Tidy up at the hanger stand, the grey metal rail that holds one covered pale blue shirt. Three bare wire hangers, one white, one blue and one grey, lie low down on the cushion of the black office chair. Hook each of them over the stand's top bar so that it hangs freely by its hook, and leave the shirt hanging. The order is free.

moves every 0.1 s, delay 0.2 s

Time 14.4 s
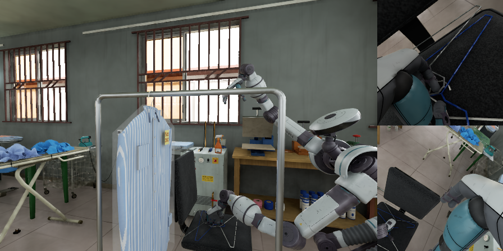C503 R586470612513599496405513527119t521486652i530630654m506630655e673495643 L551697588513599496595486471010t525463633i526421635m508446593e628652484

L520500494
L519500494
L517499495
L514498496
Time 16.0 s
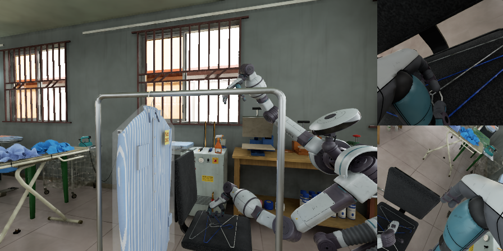C503 R586470612513599496405513527119t521486652i530630654m506630655e673495643 L551689600506600500600494504010t525463633i526421635m508446593e630650498

L488498515500491503500e491479521
L493499509500494503500e494486513
L497499504
hold
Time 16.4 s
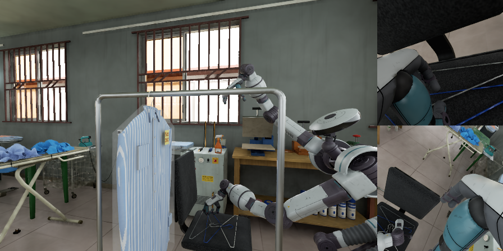C503 R586470612513599496405513527119t521486652i530630654m506630655e673495643 L544688608501600500597499523010t525463633i526421635m508446593e624637511

hold
L500501500
hold
L504500502e499499499
L510500505e497498498
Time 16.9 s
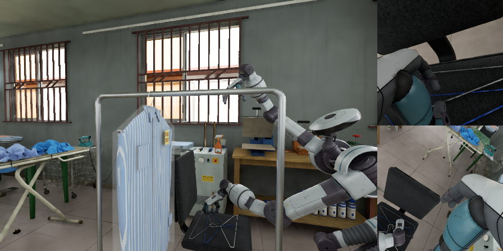C503 R586470612513599496405513527119t521486652i530630654m506630655e673495643 L544688608500600500597500523010t525463633i526421635m508446593e623636511

L517501508e494496496
L525502510500501499500e492493496
L532502513e492491497
L536502515500501500500e493490500
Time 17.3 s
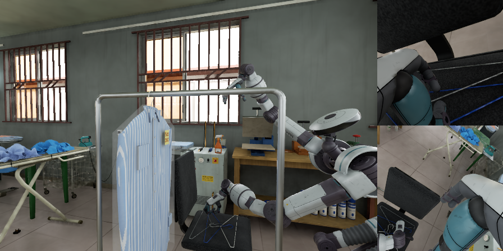C503 R586470612513599496405513527119t521486652i530630654m506630655e673495643 L548688610500600500597500523010t525463633i526421635m508446593e622636510

L537504515e493490502
L534505515500501499500e492488504
L528508512e494489505
L521509509e496490505
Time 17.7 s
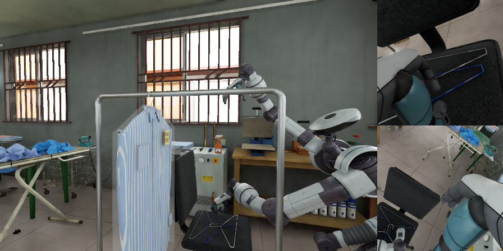C503 R586469612512599496405513527119t521486652i530630654m506630655e673495643 L563689616499600500598501522010t525463633i526421635m508446593e619632509

L513512506500501499500e496491504
L506513503e495491503
L501513501500500499500e498496502
L500511500e501501502
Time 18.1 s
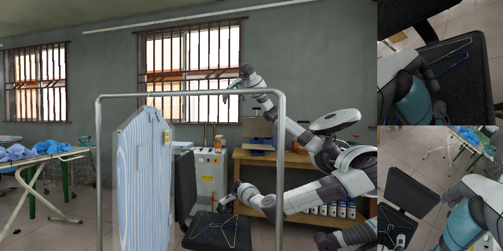C503 R586469612513599496405513527119t521486652i530630654m506630655e673495643 L573694620499600500598501521010t525463633i526421635m508446593e617628512

L500508500
L500506500
L501504500
L501504500
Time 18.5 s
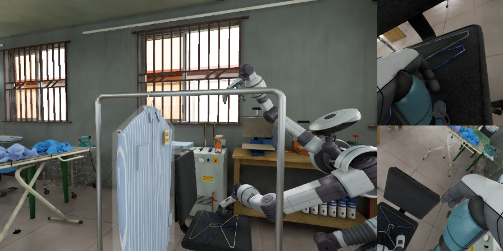C503 R586470612513599496405513527119t521486652i530630654m506630655e673495643 L573698621500600500598500521010t525463633i526421635m508446593e617627512

hold
Lt500499500i500500501m500500499
Lt500497499i500502500m500500497
Lt500496498i500503499m500501496
L501503500t500497499m500500496
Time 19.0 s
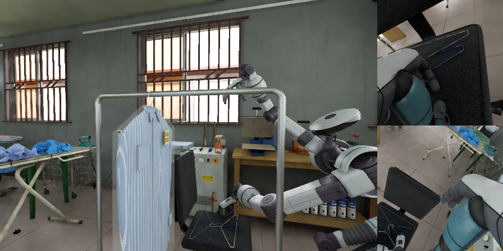C503 R586469612512599496405513527119t521486652i530630654m506630655e673495643 L573699621500600500598500521008t525462633i526421634m508446592e617628512

L501499501m500500496
L501495500i500500501m500500496
L499489500t499504501i499497502m500501504e492489499
L496485498m500500506e487481498
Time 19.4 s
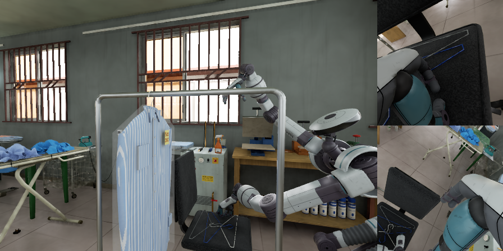C503 R586470612513599496405513527119t521486652i530630654m506630655e673495643 L573698621500600500598500521004t525459632i527423633m508446587e617627512

L489483496t500503501e487482496
L484486493e490488494
L477491490
L471496488
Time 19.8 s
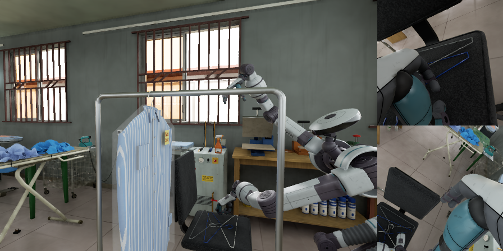C503 R586470612512599496405513527119t521486652i530630654m506630655e673495643 L569692619500600500598500521009t524463633i526421635m508446592e612621510

L468498487
L468498486
L469499486e493492493
L469501487
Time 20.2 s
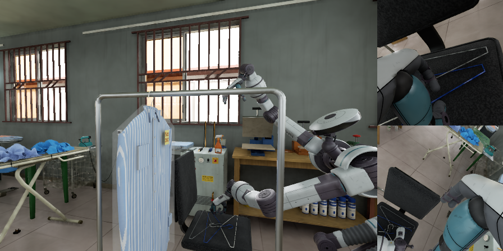C503 R586470612513599496405513527119t521486652i530630654m506630655e673495643 L556691614501600500598499521009t524463633i526420635m508446592e609618507

L472503490
L477506493
L484509496
L490512498
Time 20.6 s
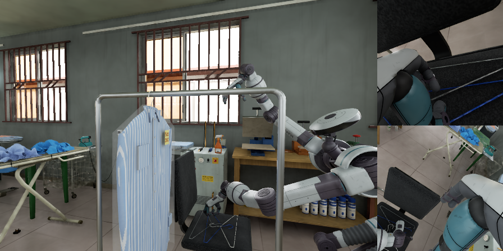C503 R586470612513599496405513527119t521486652i530630654m506630655e673495643 L545692609501600500598499521009t524463633i526420635m508446592e608616506

L495512500
L498509501
L500506500
L501504500
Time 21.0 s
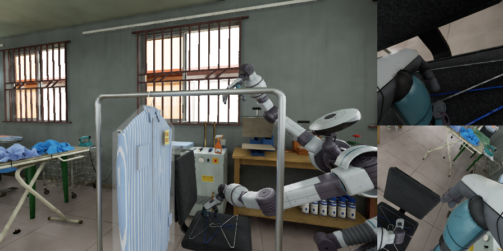C503 R586470612513599496405513527119t521486652i530630654m506630655e673495643 L541697609501600500598499521009t524463633i526420635m508446592e609618509

L500502499
hold
hold
hold
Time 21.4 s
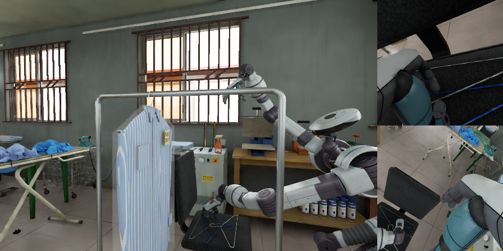C503 R586470612513599496405513527119t521486652i530630654m506630655e673495643 L541698609500600500598500521009t524463633i526420635m508446592e610618509

L500500500t500496500i501503500
Lt500494500i501505500
hold
Li500505500
Li500505500
Lt500498500i500505500
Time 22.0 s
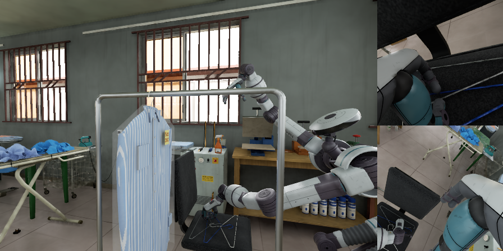C503 R586470612513599496405513527119t521486652i530630654m506630655e673495643 L541698609500600500598500521002t524458633i527425635m508446593e610618508

Lt500497500i501505500
Lt500497500i501505500
Lt500496500i501505500
Lt500496500i500503500
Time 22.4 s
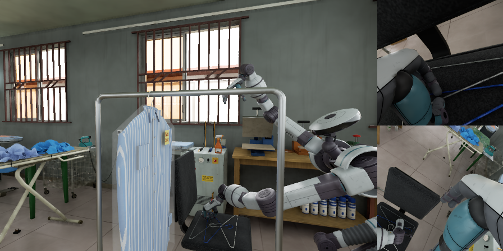C503 R586470612513599496405513527119t521486652i530630654m506630655e673495643 L541698609500600500598500521000t524455633i528431635m508446593e610618508

Lt500496500
Lt500500499
Lt501498498i501504498m500500498
Lt501495497i501506496m500501496
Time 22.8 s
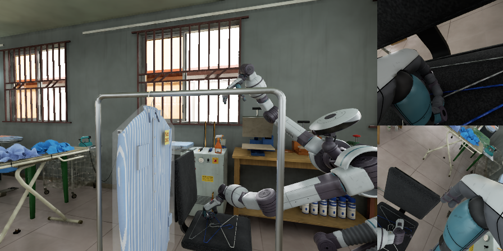C503 R586470612513599496405513527119t521486652i530630654m506630655e673495643 L541698609500600500598500521000t524452634i528434636m508446593e610618508

Lt501494497i501507496
Li501506497m500500496
L500498500499500500500t500496498i501505497m500500496
L500496500498500500500i501504498m500500496
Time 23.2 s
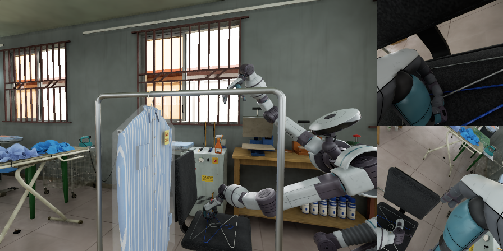C503 R586470612513599496405513527119t521486652i530630654m506630655e673495643 L541698609500600500598500521000t524452633i528435635m508447588e610618508

L501494501497500500500m500500496
L504493500497500501500t500497499m500500496
L509491498496501501500m500500496e496494499
L513491496495501501500i500503498m500499498e495494496
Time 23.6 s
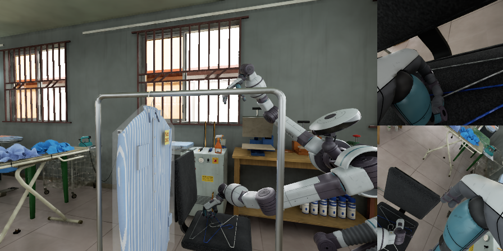C503 R586470612513599496405513527119t521486652i530630654m506630655e673495643 L541696609500600497598500521000t524452633i528435636m508446584e610617510

L517491496495501502500m500498499
L521492495495501502500
L522492495495502502500
L522492495495502503500
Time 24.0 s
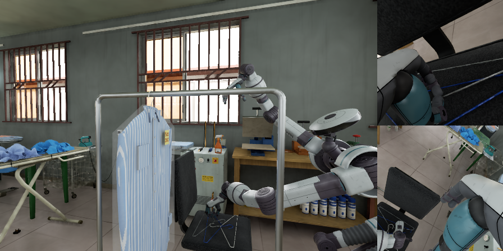C503 R586470612513599496405513527119t521486652i530630654m506630655e673495643 L548692607497599490598505519000t524452633i528435636m509445581e608616508

L522491495494502503500m500500501
L522491495494503503500t501498499e497495496
L522490495494503504500e496494497
L520488495494504505500e496494498
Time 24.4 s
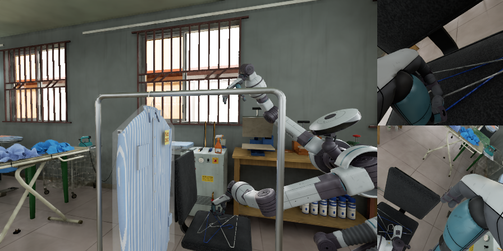C503 R586470612513599496405513527119t521486652i530630654m506630655e673495643 L557688604492598483598511515000t524452633i528435636m509445581e607616504

L518485497493505506500
L514481498493507507500
L511478499493508509500
L507476499493510510500
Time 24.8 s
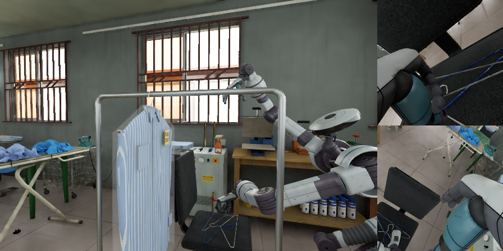C503 R586470612513599496405513527119t521486652i530630654m506630655e673495643 L565682602481595476598521507000t524452633i528435636m509445581e605614503

L502474501494511511500e490479498
L497474502495511511500e489476496
L493473503496512511500e490477494
L490472503497512511500e490477491
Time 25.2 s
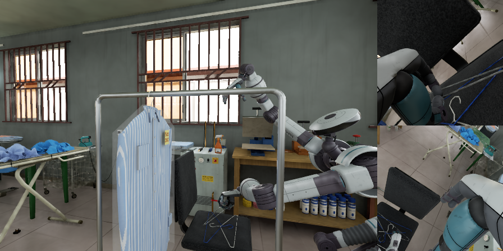C503 R586470612513599496405513527119t521486652i530630654m506630655e673495643 L566671601462588472592537489000t524452633i528435636m509445581e602607501

L488471503498513511500e489476488
L488472503499513509500e490477486
L489474503500511508500e491479486
L491479502501509506500e493483488
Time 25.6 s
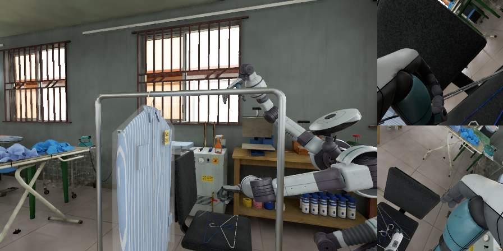C503 R586470612513599496405513527119t521486652i530630654m506630655e673495643 L561658603443579478581550471000t524452633i528435636m509445581e597597498

L494486502501507504500
L496492501
L498497500500501501500
hold
